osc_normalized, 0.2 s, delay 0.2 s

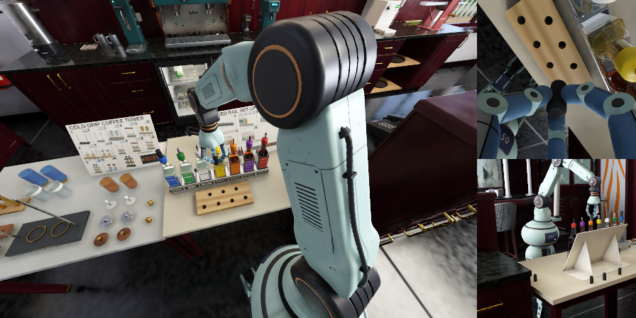R 455 97 1047, -9 1 -100, 34 -94 -4, 12, tips 0 -13 145, 13 7 145, -13 7 146. Base. Camera 40 179 1552, 58 -26 -77, -41 -91 0

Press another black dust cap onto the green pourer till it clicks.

[0.200, 0.235, 0.124, 0.000, 0.000, 0.000, 0.99, 0.000, 0.000, 0.000, 0.000, 0.000, 0.000, 0.000, 0.000, 0.000, 0.000, 0.000, 0.000]
